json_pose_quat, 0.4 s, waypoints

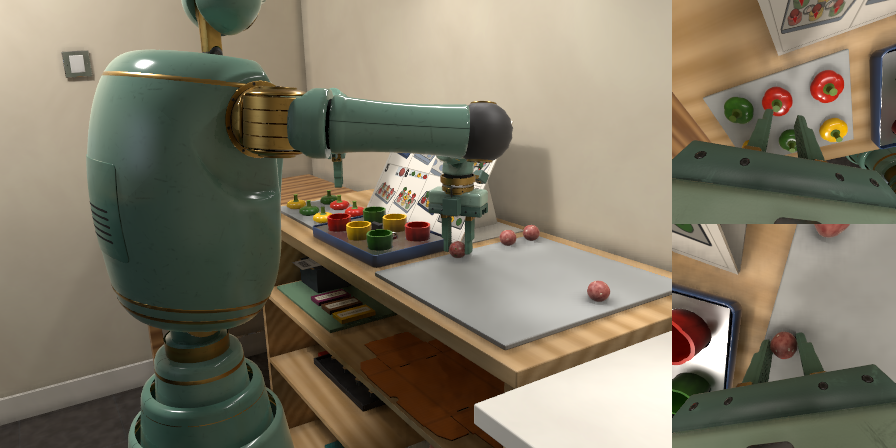R 505 -215 833, 0 0 -100, 40 -92 0, 34. L 560 293 890, -1 1 -100, -62 -78 0, 31. Base. Camera -380 -1092 1244, 53 80 -27, 82 -57 -6
{"right": {"position": [0.505, -0.215, 0.833], "rotation": [0.000, -0.979, -0.204, 0.001], "gripper": 0.034}, "left": {"position": [0.560, 0.293, 0.890], "rotation": [0.001, -0.944, 0.330, 0.005], "gripper": 0.031}, "base": [0.000, 0.000, 0.000]}

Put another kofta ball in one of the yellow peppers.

{"right": {"position": [0.505, -0.205, 0.857], "gripper": 0.032}}
